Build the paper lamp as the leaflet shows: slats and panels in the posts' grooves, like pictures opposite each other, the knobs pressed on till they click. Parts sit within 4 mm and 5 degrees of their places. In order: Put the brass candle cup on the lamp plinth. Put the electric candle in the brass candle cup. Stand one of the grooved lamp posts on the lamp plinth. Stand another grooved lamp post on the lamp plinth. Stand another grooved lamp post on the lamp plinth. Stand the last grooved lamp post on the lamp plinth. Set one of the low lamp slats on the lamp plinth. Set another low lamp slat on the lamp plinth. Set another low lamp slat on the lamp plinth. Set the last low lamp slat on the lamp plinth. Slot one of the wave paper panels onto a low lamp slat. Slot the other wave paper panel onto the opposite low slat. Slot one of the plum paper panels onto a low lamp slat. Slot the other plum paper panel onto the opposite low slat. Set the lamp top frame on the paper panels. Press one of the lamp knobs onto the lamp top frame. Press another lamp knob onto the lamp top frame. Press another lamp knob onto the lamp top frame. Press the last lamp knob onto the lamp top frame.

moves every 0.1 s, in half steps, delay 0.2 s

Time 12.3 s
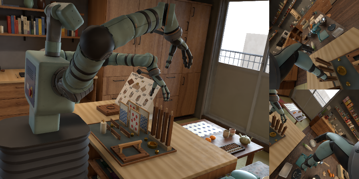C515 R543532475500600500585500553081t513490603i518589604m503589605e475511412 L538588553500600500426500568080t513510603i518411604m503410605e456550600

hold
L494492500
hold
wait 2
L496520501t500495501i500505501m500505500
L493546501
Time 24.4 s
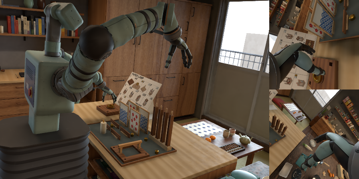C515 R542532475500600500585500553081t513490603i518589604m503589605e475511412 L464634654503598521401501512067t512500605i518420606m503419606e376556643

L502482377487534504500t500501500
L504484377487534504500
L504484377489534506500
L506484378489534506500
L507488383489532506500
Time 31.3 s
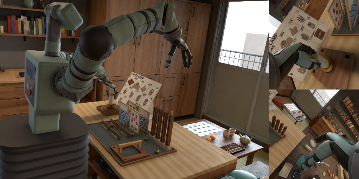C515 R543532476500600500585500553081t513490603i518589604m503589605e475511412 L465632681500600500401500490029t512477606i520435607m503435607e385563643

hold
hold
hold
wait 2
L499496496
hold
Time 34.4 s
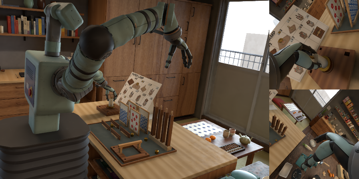C515 R543532476500600500585500553081t513490603i518589604m503589605e475511412 L465639681506600500401506490031t512479606i520434607m502435607e384569642

L499484499t500510499i499495499m500493499
L499470499t500514499i499492499m501490499
L499460499t500514499i498493499
L500456494t500508499i499498499m501496499
L509454477m500501499
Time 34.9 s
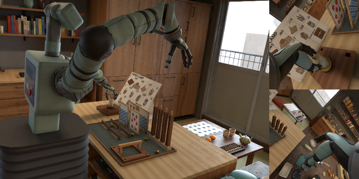C515 R543532476500600500585500553081t513490603i518589604m503589605e475511412 L465636681506600500401506490046t512487605i519428606m503427606e384567643

L521454459m500503500e499460504
L538454439m500503500
L552452425
L562454418
L569458417
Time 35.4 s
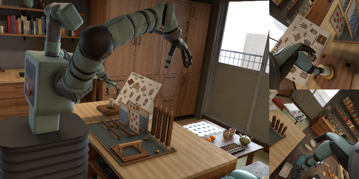C515 R542532476500600500585500553081t513490603i518589604m503589605e475512412 L470625673506600501401506490056t512494604i518426605m503425606e382557643

L574460421497500500500
L575464422494498500500
L578466422492496500500e566484496
L579468424492496500500
L581468425492494500500
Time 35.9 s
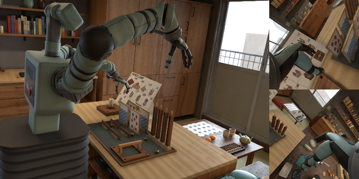C515 R543532475500600500585500553081t513490603i518589604m503589605e475512412 L489614650505600499401505489055t512494604i518426605m503426606e393551643

L579470427492492500500
L578470425492492500500
L576470421492490497500
L575470419492488497500
L572472419493488499500
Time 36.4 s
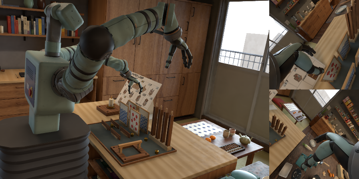C515 R543532475500600500585500553081t513490603i518589604m503589605e475512412 L511606629504599491402503483055t512494604i518426605m503426606e414548639

L567472417493488499500e578488456
L564472414493486499500e576482449
L562472412493484499500
L559474410493482496500
L557476407493482496500
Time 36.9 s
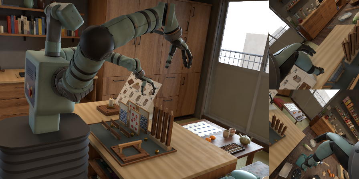C515 R543532475500600500585500553081t513490603i518589604m503589605e475511412 L532598602506598483405501469055t512494604i518426605m503426606e438544623

L552478405494482497500
L545482404494480497500
L540486407494482497500
L534494415497486497500e544500422
L527504425497490497500e535502428
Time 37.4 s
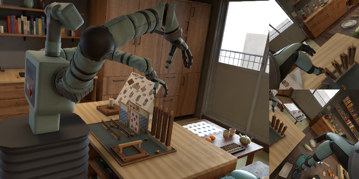C515 R543532475500600500585500553081t513490603i518589604m503589605e475511412 L545594578511597479411500454055t512494604i518426605m503426606e452542607

L517516443
L510526465500498497500
L501526484
L497520494500500500500
L497512500
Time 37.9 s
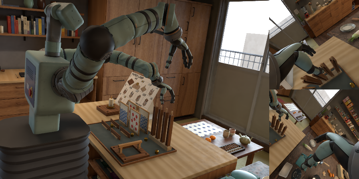C515 R543532475500600500585500553081t513490603i518589604m503589605e475511412 L552597559513597478415500447055t512494604i518426605m503426606e460544590

L496504501
hold
hold
hold
hold
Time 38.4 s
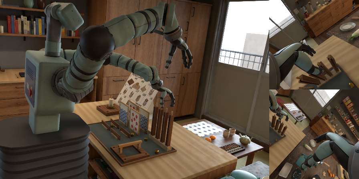C515 R543532475500600500585500553081t513490603i518589604m503589605e475511412 L552601559513597478415500447055t512494604i518426605m503426606e460546590

hold
L494498503
hold
L496496501
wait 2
L496516501t501497500i500503500m500503500
L496536501501500499500t501491500i500509500m500508500
L496544501t500497500i500505500m500506500
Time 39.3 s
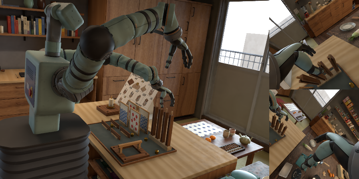C515 R543532475500600500585500553081t513490603i518589604m503589605e475511412 L552601559513597478415499447055t512494604i518426605m503426606e460546590

L496544501t500494500i500503500m500502499
L496534501t500499500i500502500m500502500
L496524499t500496500i500505500m500505500
L496510499t500496500m500505500
Lt500496500i500504500m500505500
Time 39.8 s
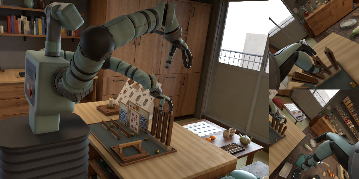C515 R543532475500600500585500553081t513490603i518589604m503589605e475511412 L552612559514597478415500447043t513488604i518433605m503432605e460553589

Lm500501500
Lt500491499i499506499m500503499
Lt500495500i500505500m500506500
Lt500493501i501504501m500504501
Lt500493500i501504500m500505500
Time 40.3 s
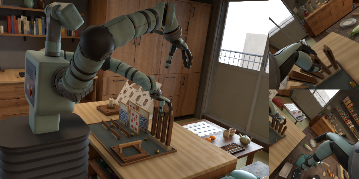C515 R543532475500600500585500553081t513490603i518589604m503589605e475511412 L552614559514597478415500447032t513483604i518439605m503438605e461554589

Lt501492500i501505500m500506499
Lt501491499i500506499m500507498
Lt501491499m500506499
Lt500489498i499505499m500506498
Lt500487497i499505499m500507498
